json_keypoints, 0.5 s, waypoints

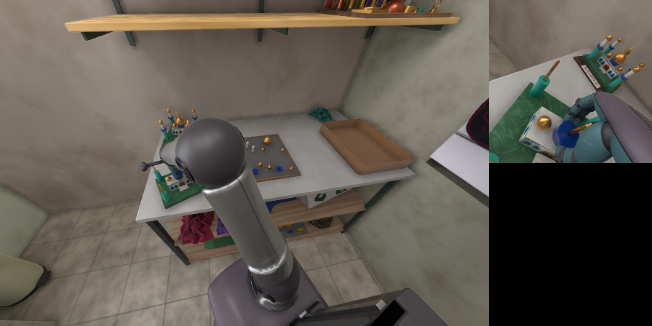R 592 152 904, 0 0 -100, 100 2 0, 35, tips 16 21 124, 24 71 125, 6 71 125, -10 43 56, -22 42 51. Base. Camera 14 116 1466, 62 -34 -71, -47 -88 0
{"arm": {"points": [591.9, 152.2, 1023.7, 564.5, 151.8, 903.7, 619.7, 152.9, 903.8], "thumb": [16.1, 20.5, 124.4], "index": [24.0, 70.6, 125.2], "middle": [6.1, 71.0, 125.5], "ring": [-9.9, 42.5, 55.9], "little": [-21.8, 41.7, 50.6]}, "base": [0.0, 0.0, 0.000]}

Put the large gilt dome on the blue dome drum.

{"arm": {"points": [592.0, 152.1, 1023.1, 551.3, 151.5, 903.0, 633.1, 153.0, 903.2], "thumb": [15.1, 7.6, 124.4], "index": [24.2, 85.0, 125.3], "middle": [6.2, 84.3, 125.6], "ring": [-9.9, 40.5, 63.4], "little": [-20.8, 39.4, 57.3]}, "base": [0.0, 0.2, 0.000]}
